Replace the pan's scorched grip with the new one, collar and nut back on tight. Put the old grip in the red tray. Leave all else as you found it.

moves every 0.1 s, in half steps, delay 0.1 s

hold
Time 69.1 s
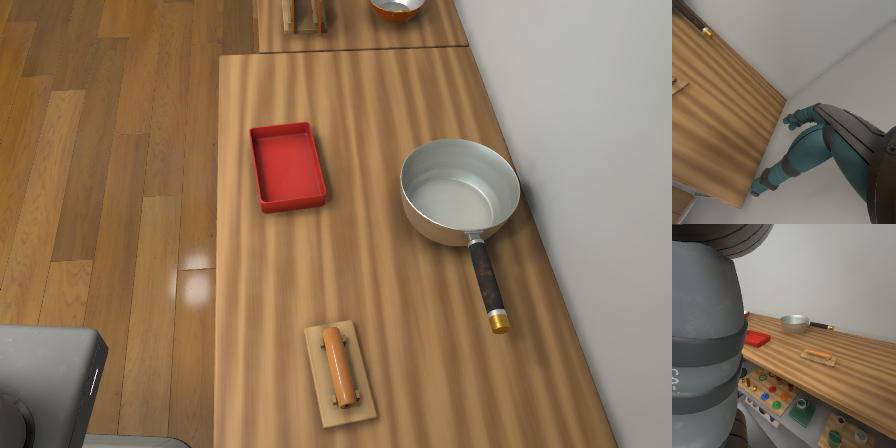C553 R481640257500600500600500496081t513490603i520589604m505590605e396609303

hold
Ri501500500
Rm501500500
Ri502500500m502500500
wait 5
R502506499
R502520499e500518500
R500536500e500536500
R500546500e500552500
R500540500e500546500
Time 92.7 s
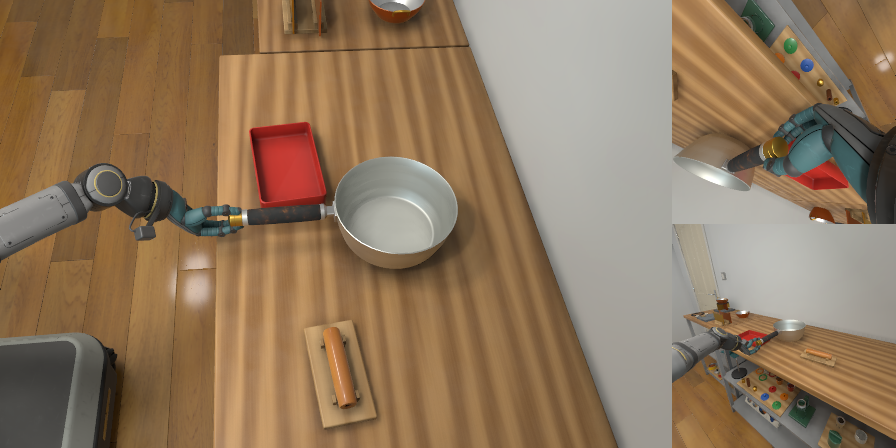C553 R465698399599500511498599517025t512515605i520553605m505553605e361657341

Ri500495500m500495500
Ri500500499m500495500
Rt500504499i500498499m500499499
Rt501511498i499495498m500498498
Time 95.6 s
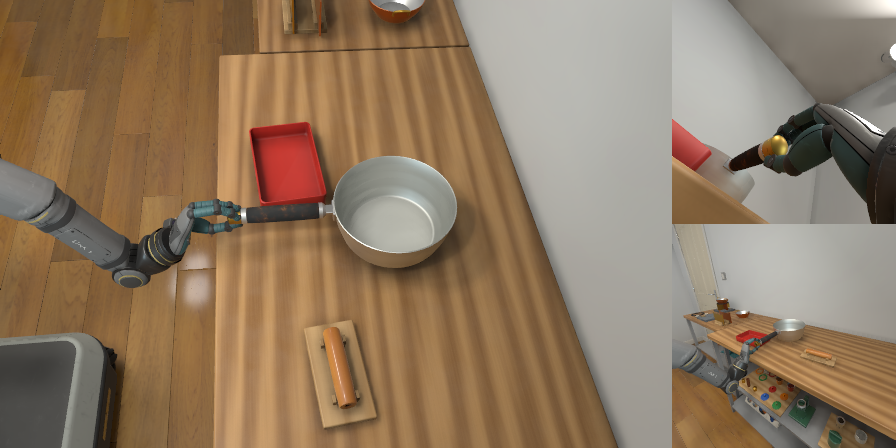C553 R464697399599500512499400508018t513518605i520551606m505547605e376658388

R501504498364502487500
R501504498364502487500
R503502497366502487500
R503502497364500487500
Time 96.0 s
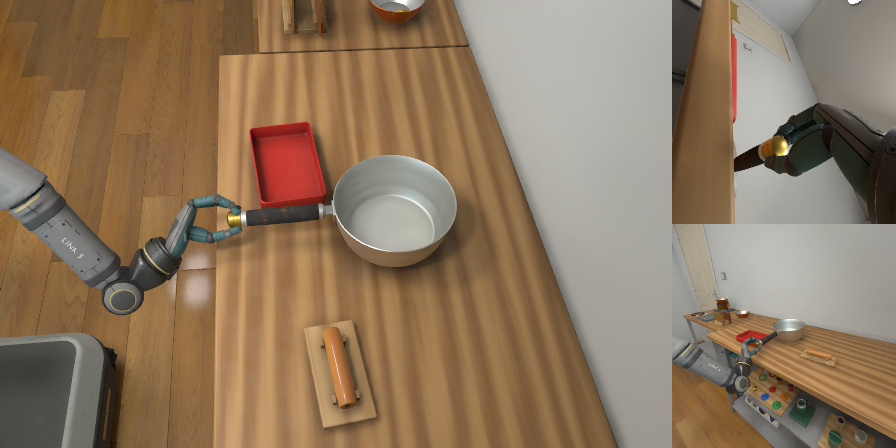C553 R464697400599500511491439579018t512518604i520551606m505547605e373654393

R503502497364500487500
R501502498364500487500
R501500498365502485500e447474572
R501500498365502485500
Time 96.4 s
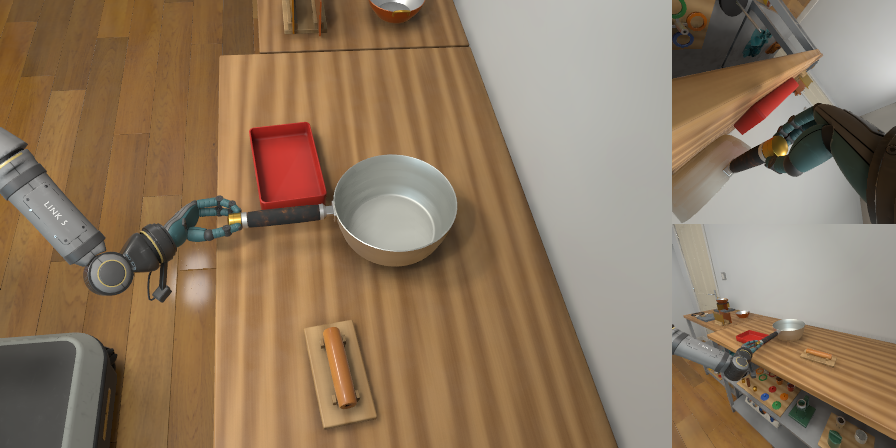C553 R464698400599500512489519598018t512518604i520551606m505547605e366648402

R499500498365500485500e441500587
R499502496366502487500
R499502496366502487500
R499500496366502487500e442554592
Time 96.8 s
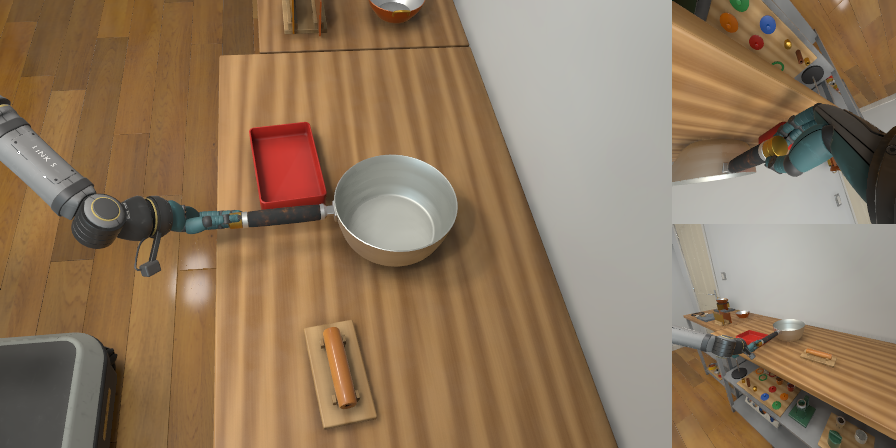C553 R464698399599500512494585552018t512518604i520551606m505547605e356647417

R499498498377502488500
R498498501397500488500
R498500501431500492500
R499500498465502495500
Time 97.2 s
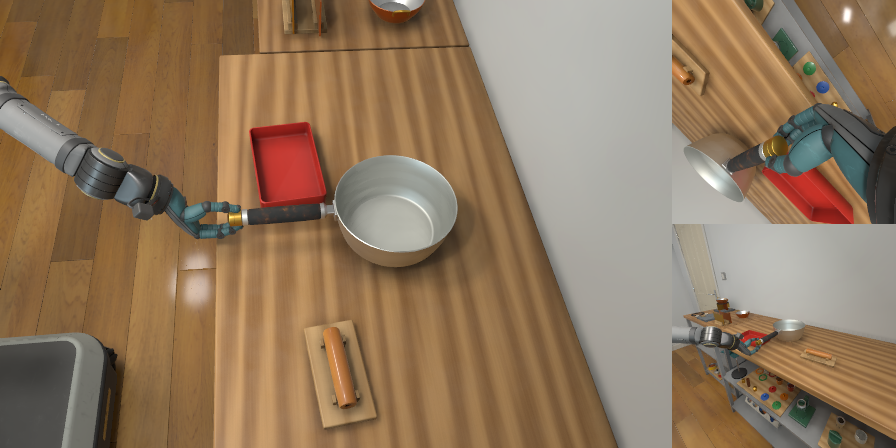C553 R464698399599500512502599484018t512518604i520551606m505548605e347656431

hold
hold
R499500498500500500500
hold
hold
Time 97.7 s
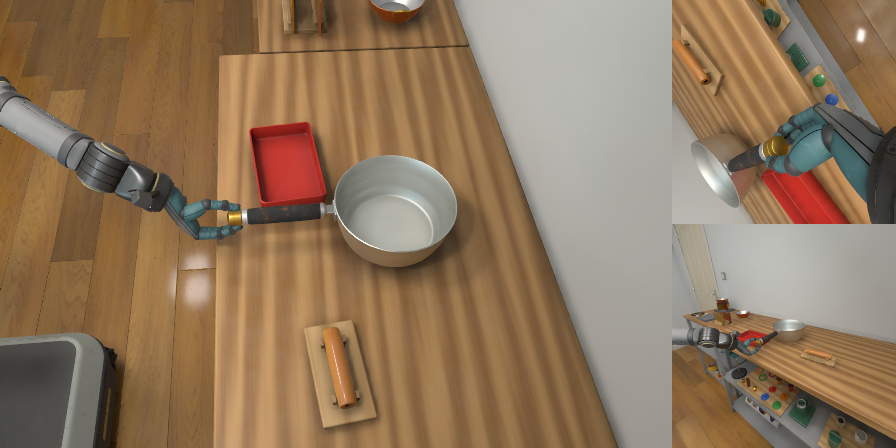C553 R464698399599500511503597474018t512518604i520551606m505548605e346659433

R499500498502500499500t500508498i499494498m500497498
Rt500501500i500499500m500499500
R499500498506500500500t500499500i500501500m500501500
R499498498511500501500t500499500i500502500m500502500
R499498498521500502500t500498500i500502500m500503500
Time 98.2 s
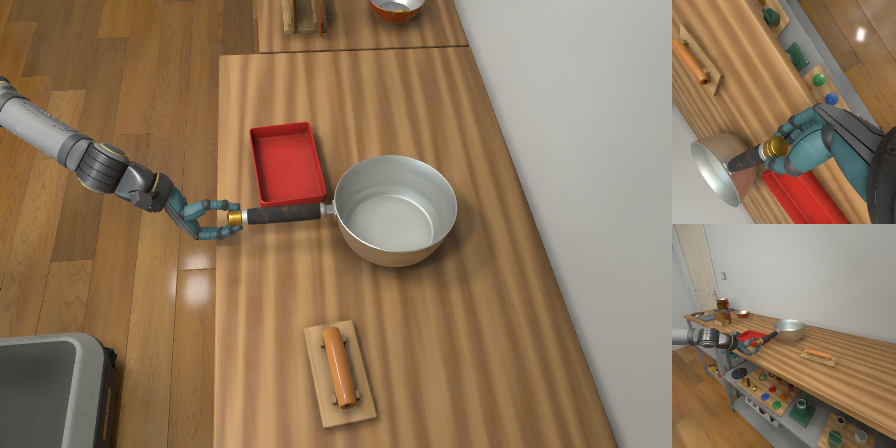C553 R464698399599500511503597475021t512517605i520552606m505548606e346659433

R499498498532500504500t500497500i500503500m500503500
R499500498553500506500t500493499i499511499m500514499
R501500498572500507500t501489500i500515499m500519499e528458457
R501502498598500511500t501492500
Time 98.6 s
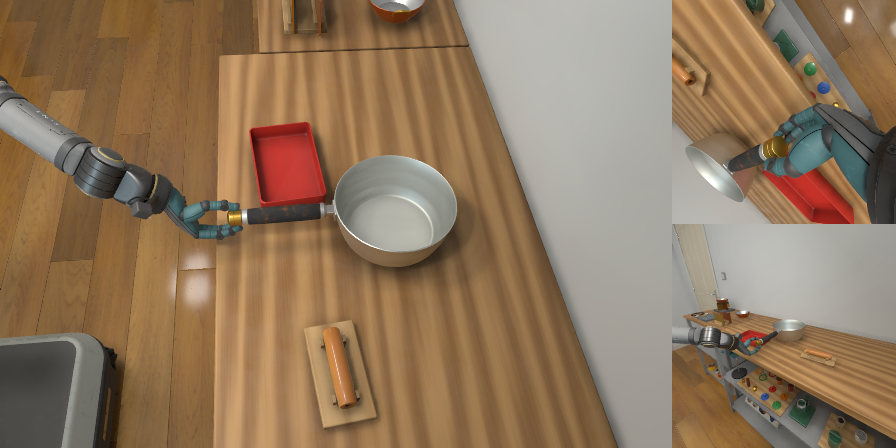C553 R464698399599500511501600493029t512514604i520557606m505554605e347655430

R501500498615500512500t501497500m500508500
R501498498628498513500t500502500e557460412
R501496498634498513500
R499496498634498513500m501500500
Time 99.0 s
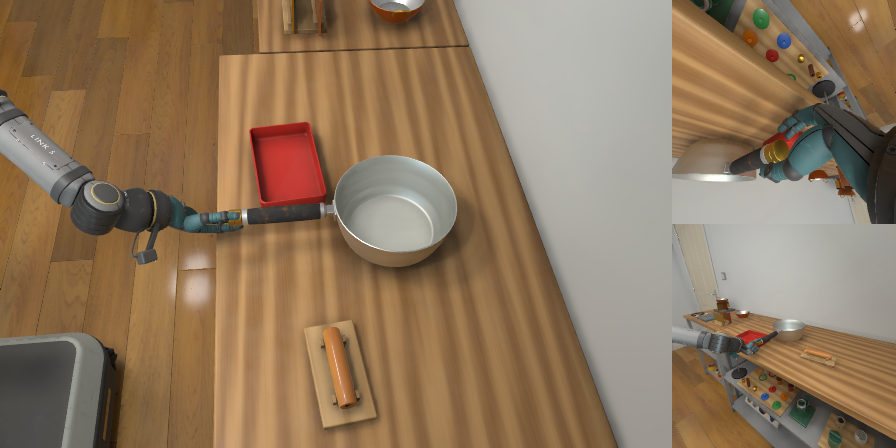C553 R464698399599500510494583555049t513507604i520569605m505569605e355647418

R499496498634498513500t500501500
R500498500634498513500e555524427
R502498499634498513500
R499500498634498513500
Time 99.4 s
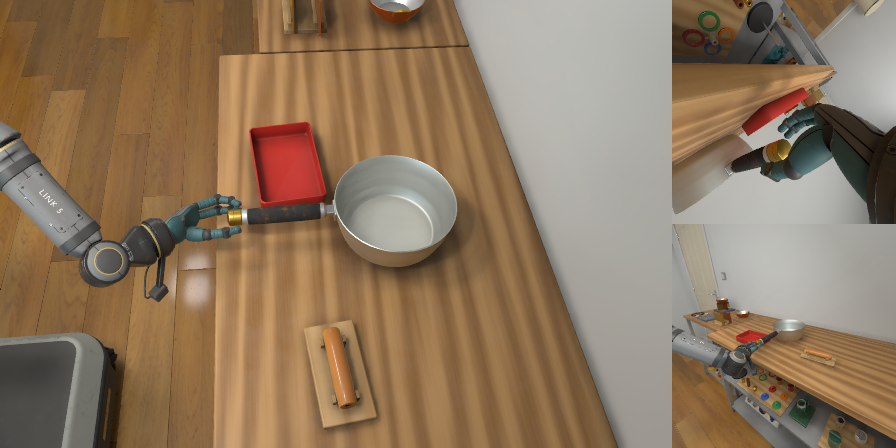C553 R464698399599500511490516598048t513509604i520569605m506569605e365647403

R499498498634500513500
R499500498632500514500
R499500498632500514500
R501500498632500514500
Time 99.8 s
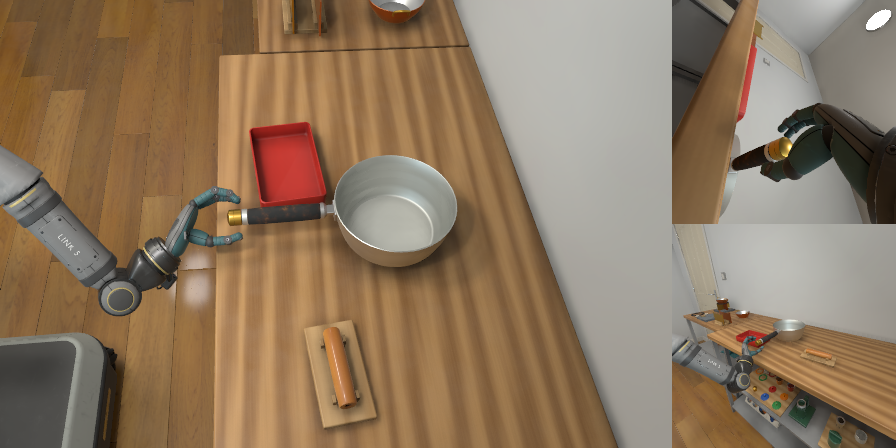C553 R464697399599500511492439579048t513509604i520569605m506569605e372653393

R500500500632500514500
R500498500632500512500
R500500500632500512500
R500500500634500513500
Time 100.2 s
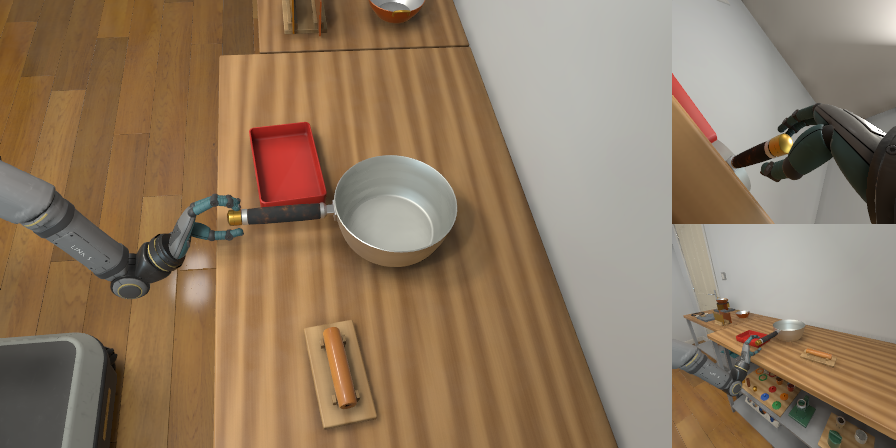C553 R464698399599501511500400510048t513509604i520569605m506569605e376658387

R500500500634500513500
R500498500632500514500
R500498500632500514500
R501498502632498514500
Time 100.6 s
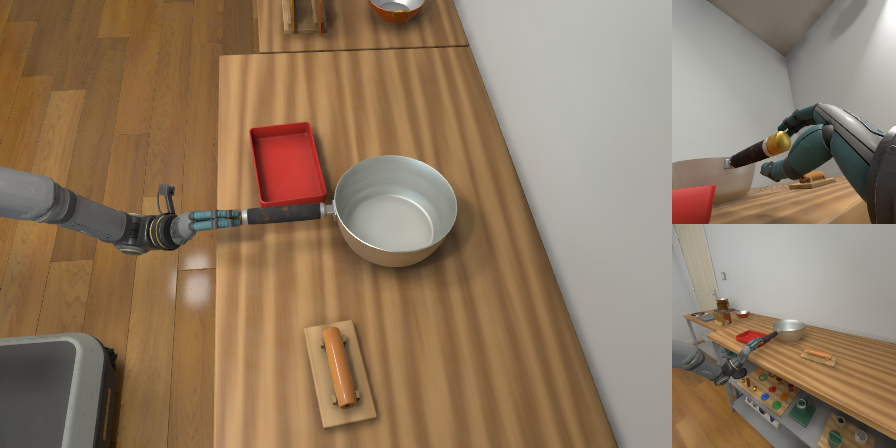C553 R465698399599500511507425434048t513509604i520569605m506569605e376658382

R501498502632500514500
R500498500632500514500
R500500500632500514500
R500498500632500514500
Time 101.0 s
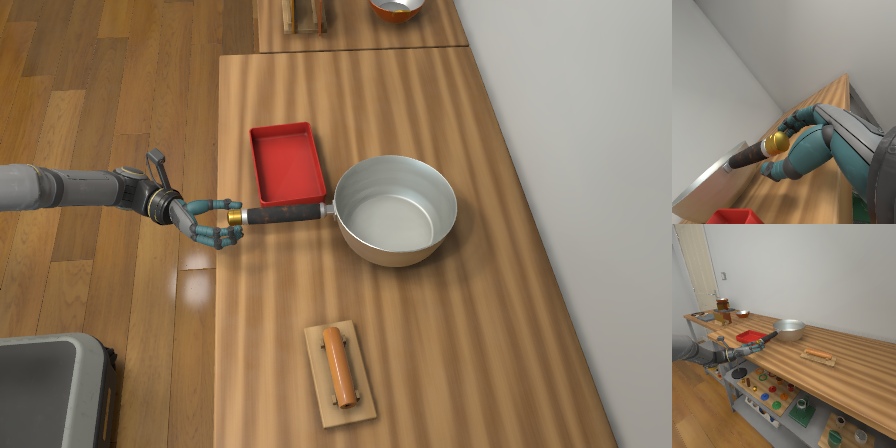C553 R465698399599500511511497401048t513509604i520569605m506569605e374653374

R500498500632498514500
R500496500632498514500e465492408
R500498500633498516500
R500500500633500516500
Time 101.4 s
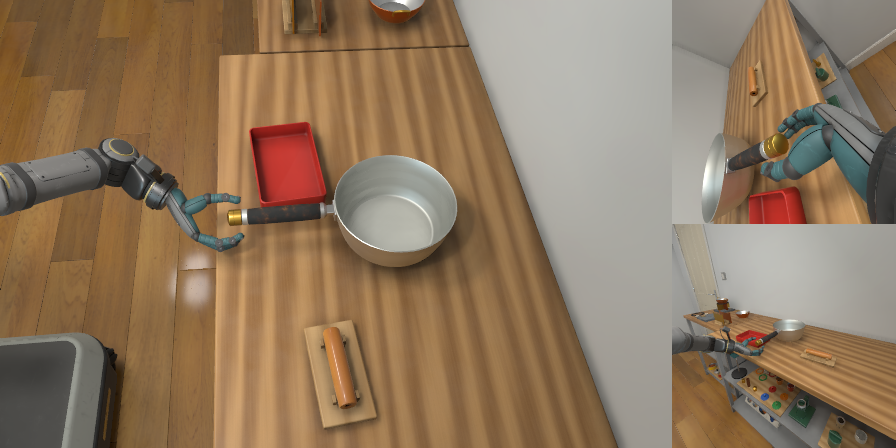C553 R465698399599500511508571430048t513509604i520569605m506569605e369649361

R499498498628498515500e464544398
R499498498615498512500
R501498496593498508500
R501498498557500505500
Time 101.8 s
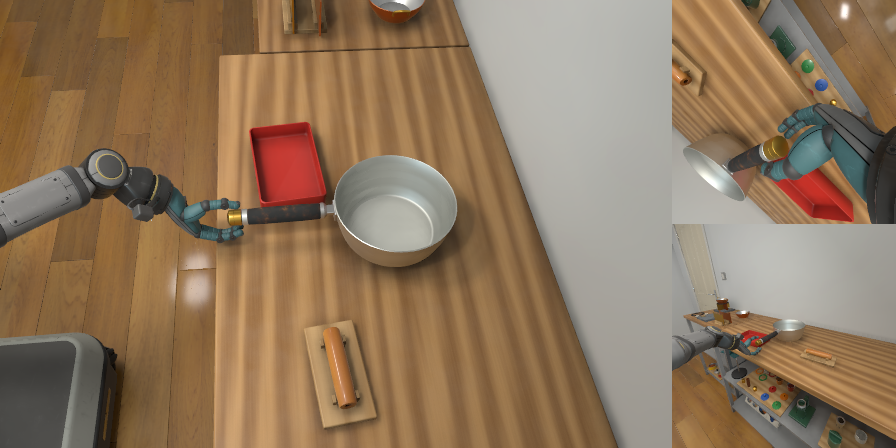C553 R464697399599500511500600501048t513509604i520569605m506569605e363655343

hold
hold
hold
hold
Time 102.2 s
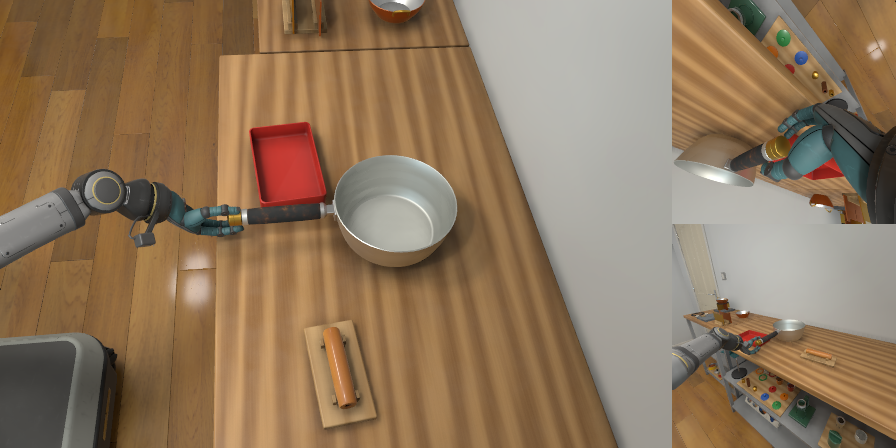C553 R465697399599500511497597526048t513509604i520569605m506569605e361660338

hold
R500502500
R500504500
hold
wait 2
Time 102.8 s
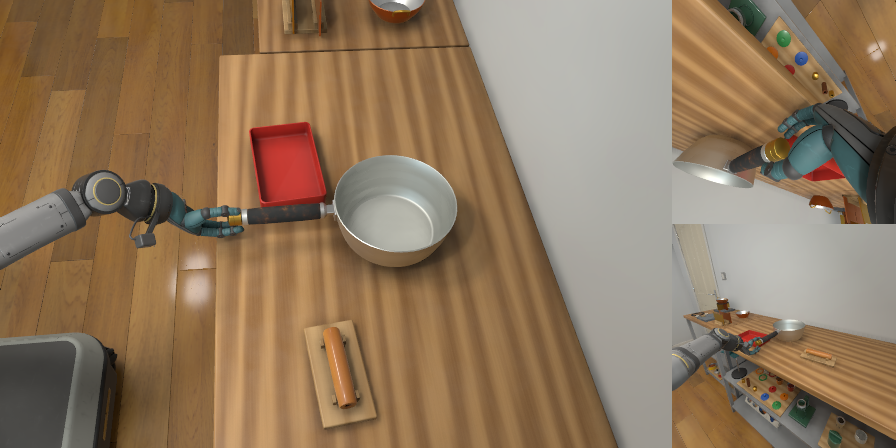C553 R465698399599500511497597526048t513509604i520569605m506569605e361660338

Rt500503500i500497500m500498500
Rt500505500i500495500m500495500
Rt500505500i500495500
Rt500505500i500495500m500495500
Rt500504500i500495500m500495500
Rt500504500i500495500m500495500
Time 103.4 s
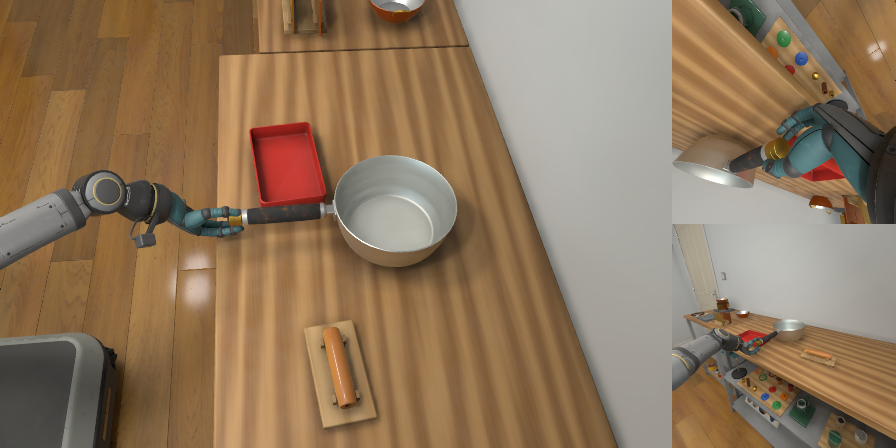C553 R465698399599500511497597525038t513514604i520564605m506564605e361660338

Rt500499500i500495500m500495500
Ri500495500m500495500
Ri500495500m500495500
Ri500495500m500495500
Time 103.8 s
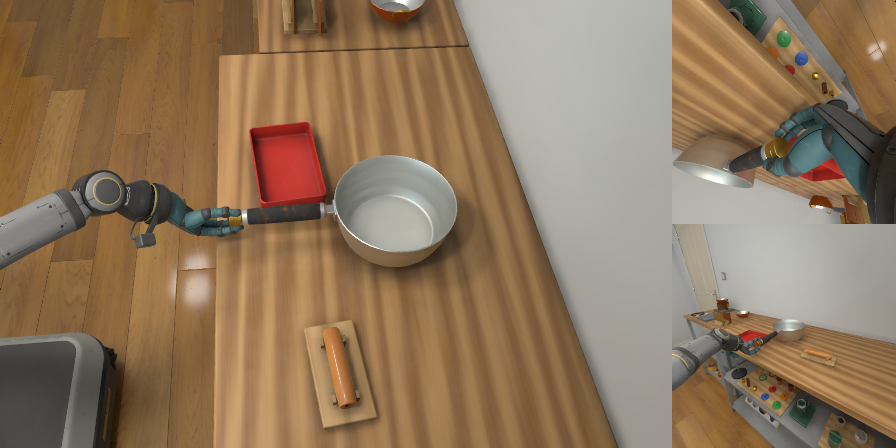C553 R465698399599500511497597525031t513515604i520558605m506558605e361660338

Ri500495500m500495500
Ri500495500m500495500
Ri500495500m500495500
Ri500495500m500495500
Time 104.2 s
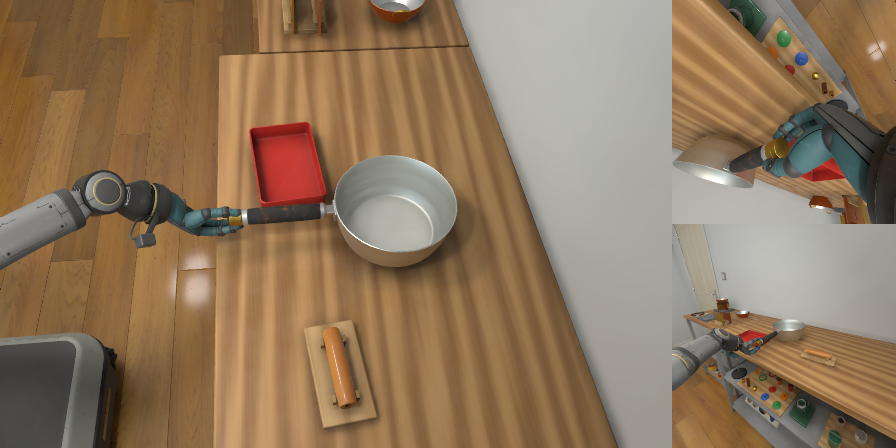C553 R465698399599500511497597525025t513514604i520552605m506552605e361660338

R500498500t500503500i499499500m499500500
Rt501509499i499497498m499498498
Rt501515497i498494497m499495497
Rt501517496i498491496m500492496
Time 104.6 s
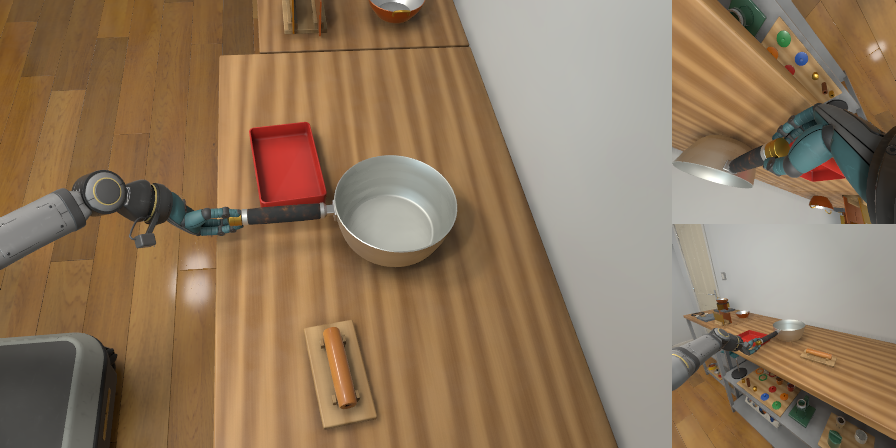C553 R465698399599500511497597525022t513516604i520550605m505550605e361660338

R500500500498500501500
R500500500487500499500t501516497i498490497m500492497
R500498500472500497500t501513498i499491498m499493498
R500498500447500494500t501511498i499493498m499495498
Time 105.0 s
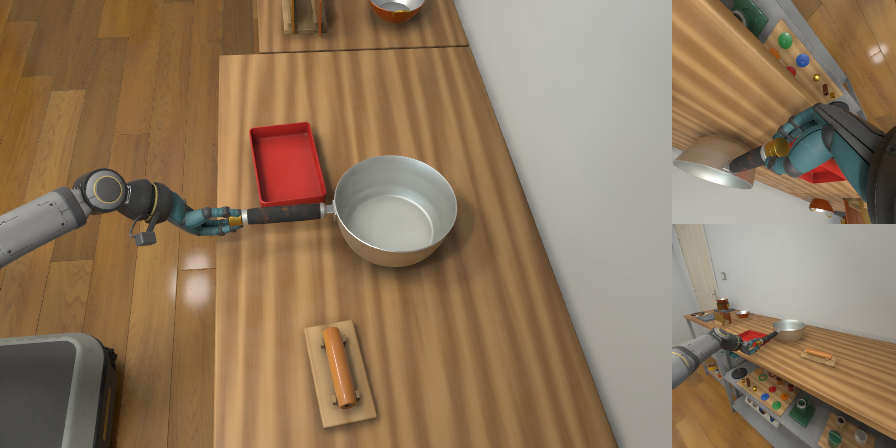C553 R465698399599500511497598522020t512517604i520550605m505549605e361659339

R500498500423500492500m500495498
R500498500397500488500t500512498e527454576
R500498500380500487500t499514497i499492497m500494497
R501496502370500486500t499516496i499491497
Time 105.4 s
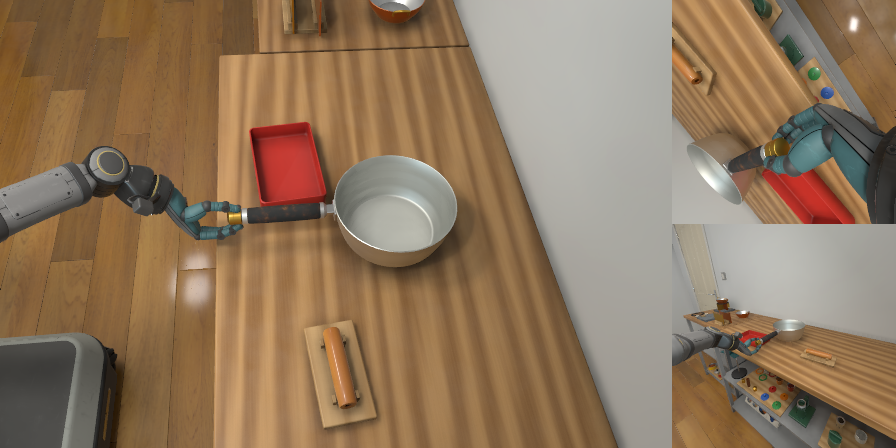C553 R465698399599500512503596474020t514517604i520550605m505549605e364652347

R501496502365500485500t499517496i498491497m500493497e535488600
R499496502365500485500
R499498502365502485500
R499500502365502485500
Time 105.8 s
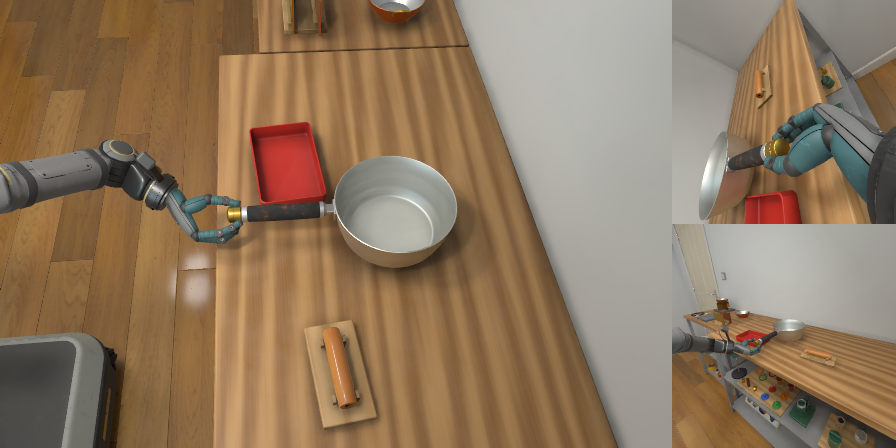C553 R464697399599500512511547413020t513517604i520549605m506549605e370649364

R501500502363502485500
R501502502363500485500
R501502502363500485500e518536551
R501504502363500485500
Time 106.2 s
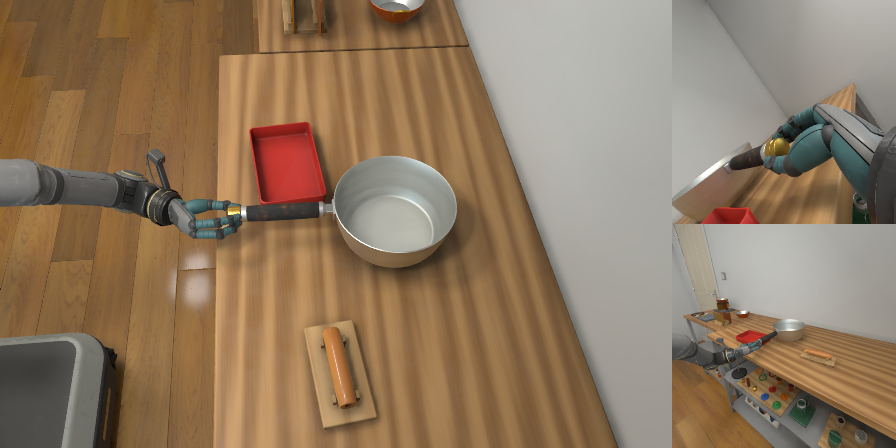C553 R464697399599500512511467406020t513517604i520549605m506549605e374653378

R502506501363500485500
R502506499365500485500
R502506499365500485500
R501506498363500485500
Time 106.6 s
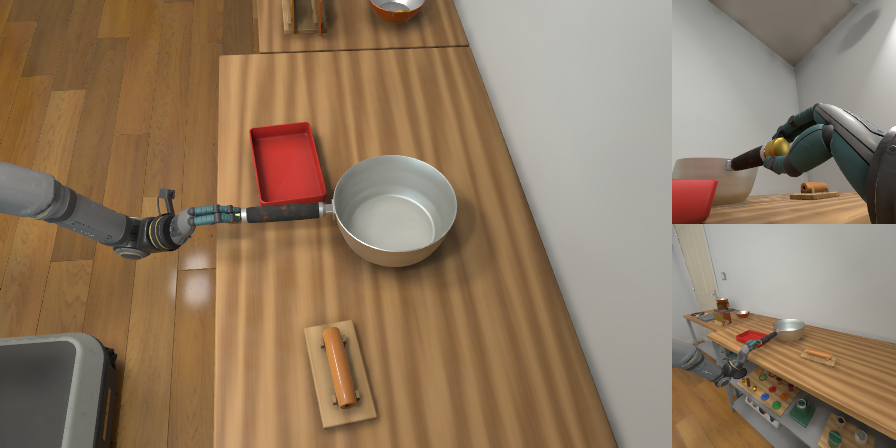C553 R464697400599500512504408460020t513517604i520549605m506549605e376658385

R501506498364500487500
R501506498364500487500t498516496m499494498
R503504495364502487500
R503504495363500485500
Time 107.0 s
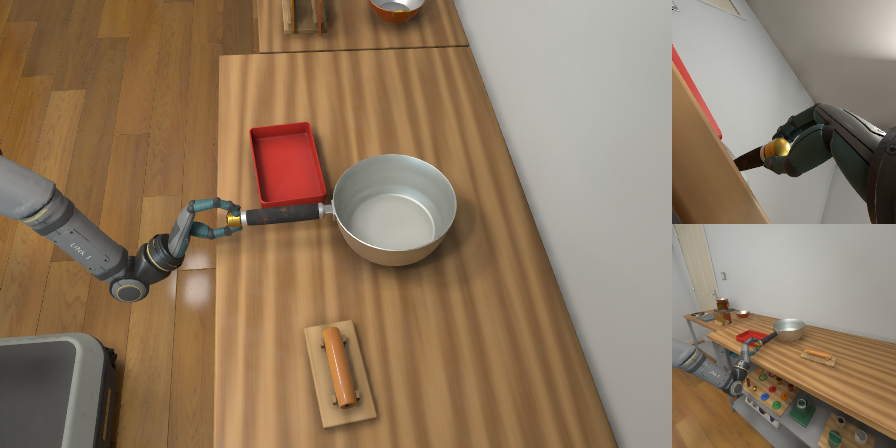C553 R464698400599500512495408540020t513517604i520549605m505549605e375657390

R503502495363500485500
R503502495366500487500
R503502495366502487500
R501500496365502485500
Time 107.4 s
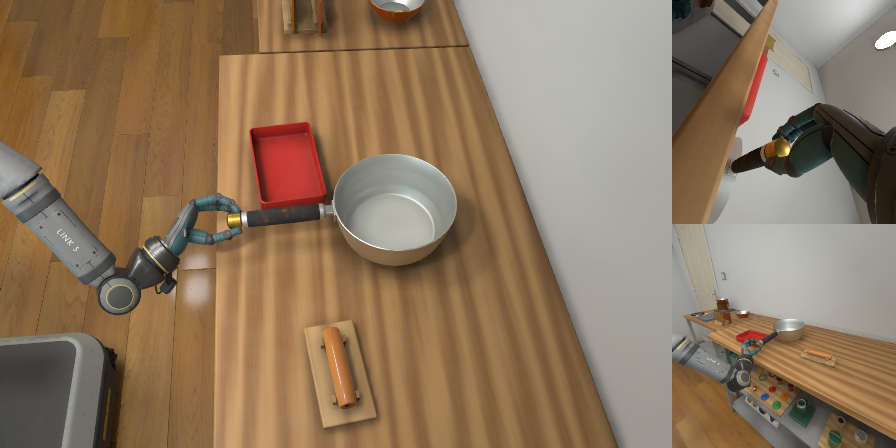C553 R464698400599500512489468594019t511517604i520549605m505550605e371652397

R501500496365500485500e450470569
R501498496366500487500
R499496496366500487500
R499496496366502487500e439504587
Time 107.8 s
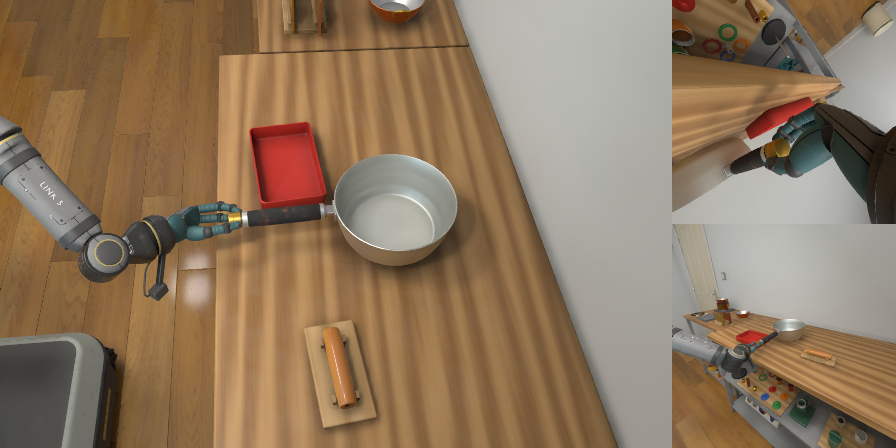C553 R464698399599500512489548587020t511517604i520549605m505550605e363647408

R499498498365502485500
R500498500367502484500
R498496501370500486500e444562590
R498496501389500489500
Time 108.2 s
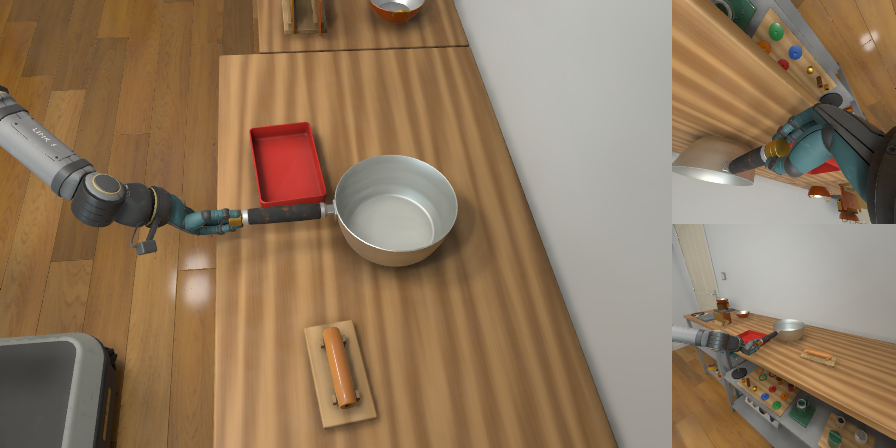C553 R464698399599500512497597524020t511517604i520549606m505550605e353649423

R498498501414502490500m500492497
R500500500450502493500
R499500498
hold
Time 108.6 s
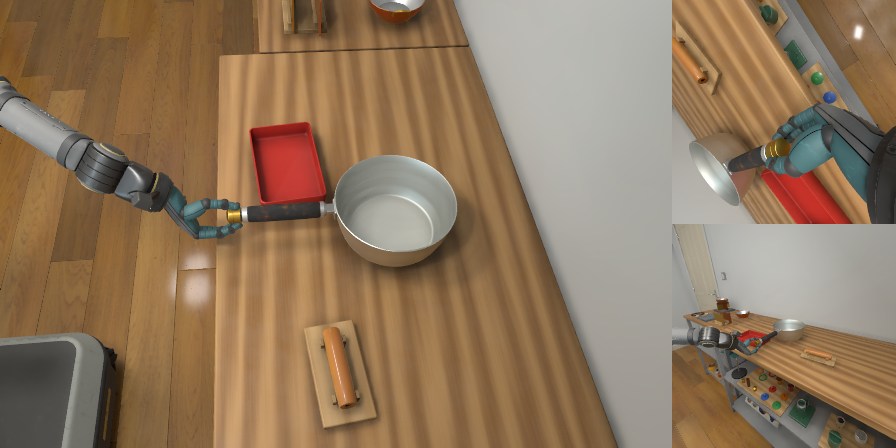C553 R464697399599500512503597475019t511518604i520549606m505550606e346659433

R499500498500500500500
hold
Rt501512498i499493498m500494497
Rt500504499i500498499m500498499
R499500498502500499500t500499500i500501500m500501500
R499500498506500500500t500499500m500501500
R499500498511500501500t500498500i499502500m500502500
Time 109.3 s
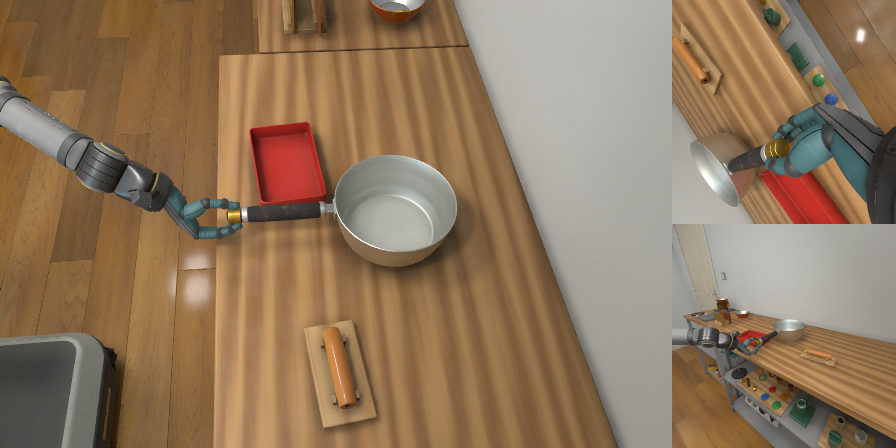C553 R464697399599500512503597475022t511516604i520551606m505551606e346660434

R499498498521500502500t500498500i499502500m500502500
R499498498534500503500t500495500i500507500m500507500
R501498498553500506500t501491500i500515499m500515499
R502502499573500509500t501491500i500516499m500515499e528458457
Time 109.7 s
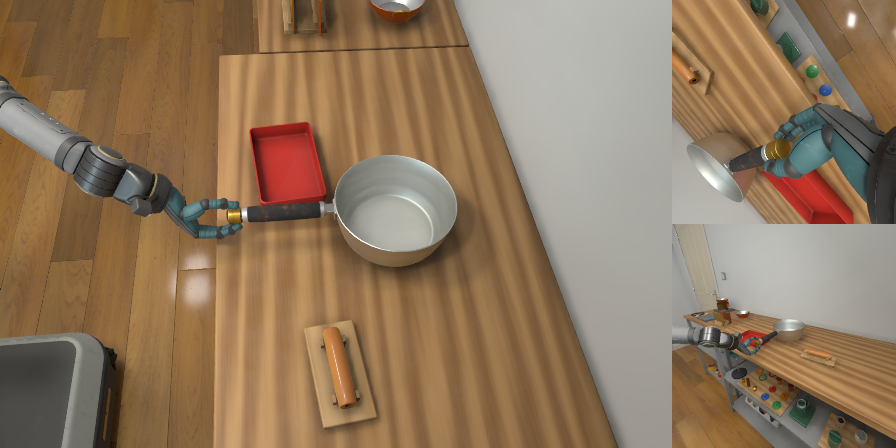C553 R464697399599500511501599489031t511513604i520555606m505556606e347657432

R501502498598500511500t501495500
R499502498618500514500t501500500i500505500
R499498498630500513500t501503500
R500496500634500513500e558476410
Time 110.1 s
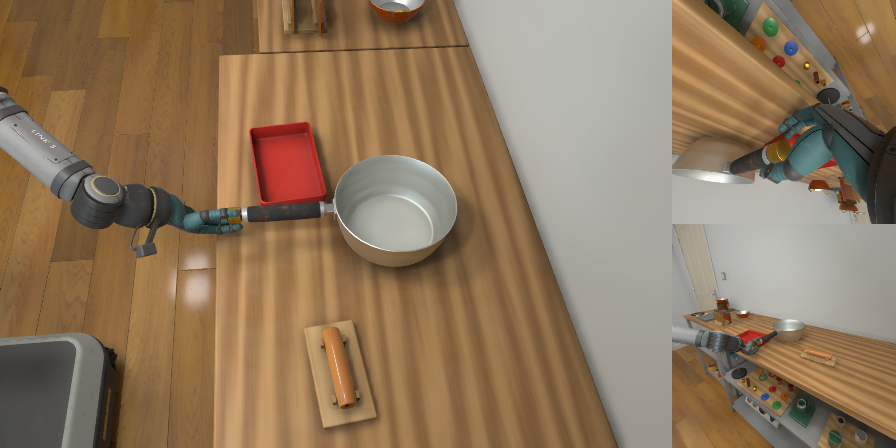C553 R464698399599500511495588547050t512507604i520569605m505569605e353649422

R500496500636500513500
R500496500637498515500
R500498500636498513500
R502498499636498513500e551532434
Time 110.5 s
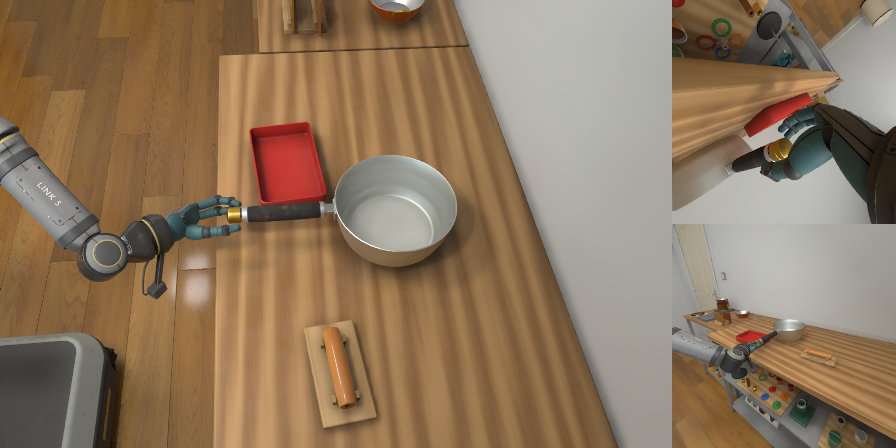C553 R464698400599500510490525596048t513509604i520569605m505569605e363646407

R499500498634500513500
R499500498634498513500
R499500498634500513500
R500500500636500513500
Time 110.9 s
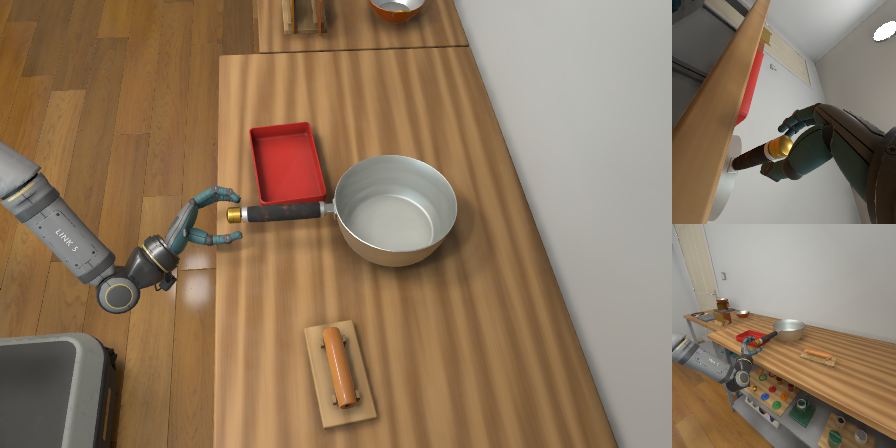C553 R464697400599500511491445583047t513509604i520569605m505569605e371652396

R500500500634500513500
R500502500634500513500
R500500500634500513500
R499500502636500513500
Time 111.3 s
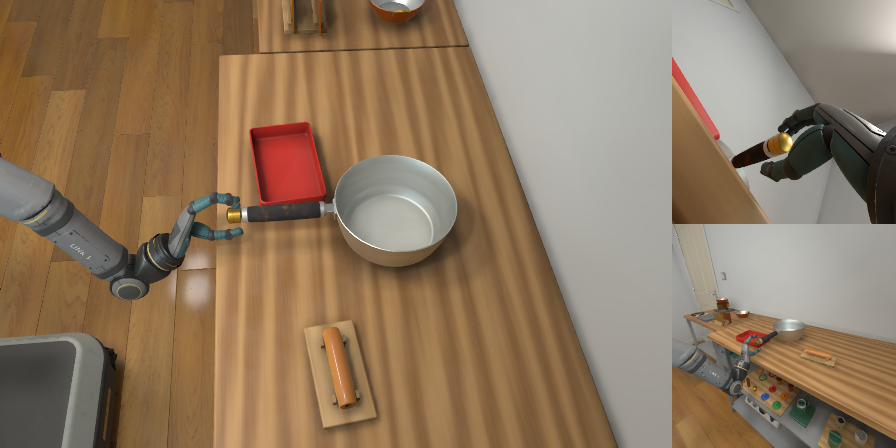C553 R464698399599501511499401516047t513509604i520569605m505569605e375657389

R499498502636500513500
R499500502634500513500
R500500500634500513500
R500500500634500513500
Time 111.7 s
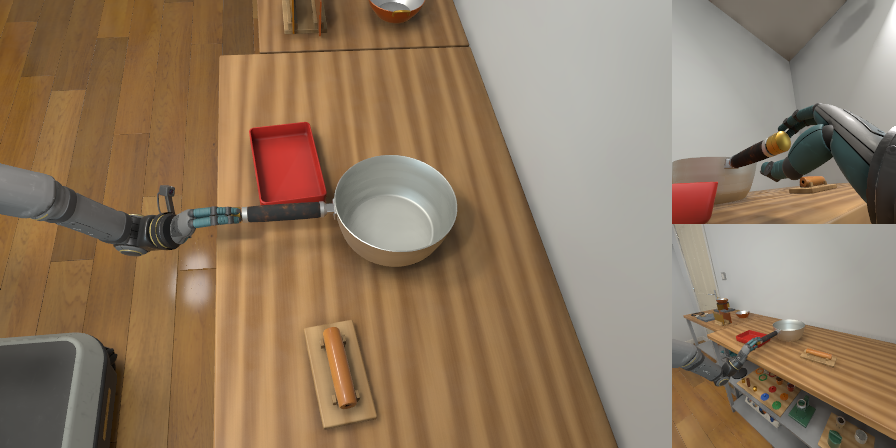C553 R464698400599500511507422438047t513509604i520569605m505569605e376658384

R500498500634500513500
R499498502634500513500
R499498502634500513500
R499498502634500513500
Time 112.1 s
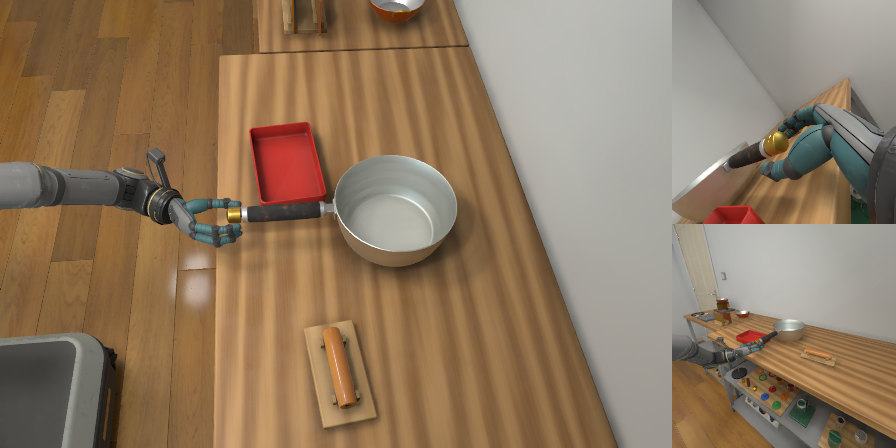C553 R464698400599500511511493401047t513509604i520569605m505569605e374654377

R500498500634500513500
R500498500634500513500e470486411
R500498500634500513500
R500500500634500513500
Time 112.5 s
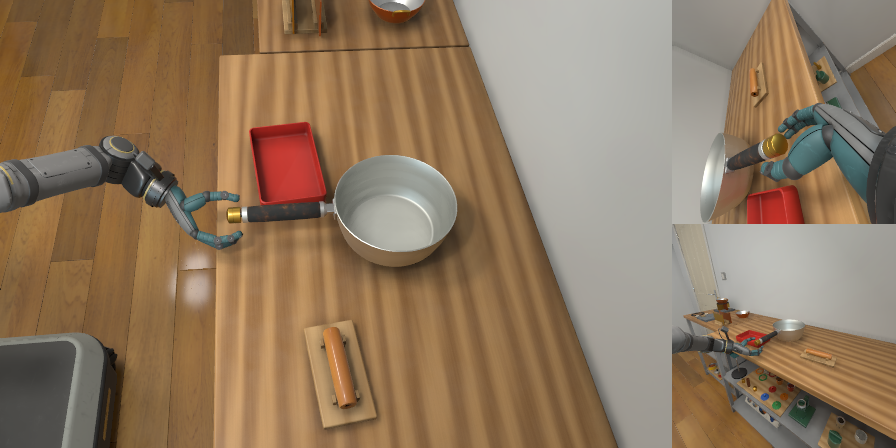C553 R464698400600500510507569428047t513509604i520569605m505569605e370649364

R500498500634500513500e463532394
R500500500632498512500
R502498499617498510500
R502498499593498508500
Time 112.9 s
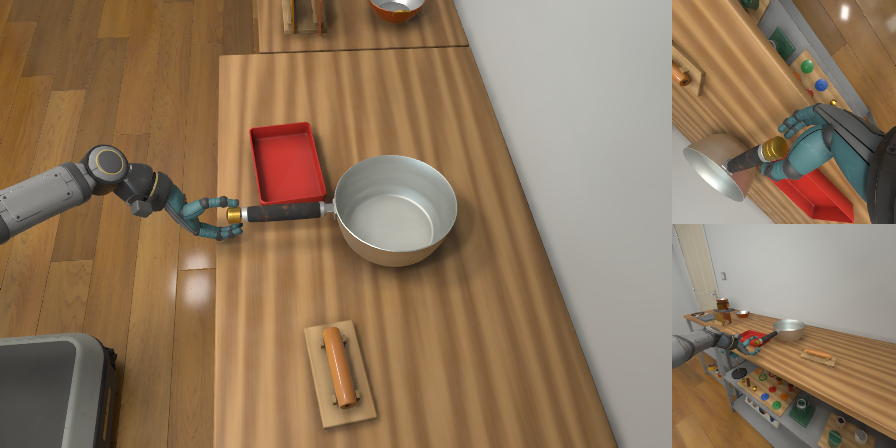C553 R464698400600500509500600501047t513509604i520569605m505569605e364654346

R500498500557498505500
hold
hold
hold
